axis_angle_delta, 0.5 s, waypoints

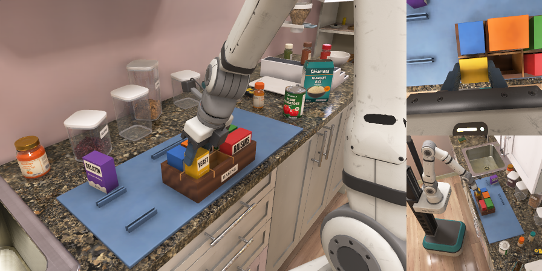R 470 82 118, 35 16 -92, 42 -91 0, 45. Camera -93 297 503, 81 -33 -48, -39 -92 -2

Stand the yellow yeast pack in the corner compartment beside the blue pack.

position: 0.0 0.1 -2.3; gripper: 4.3
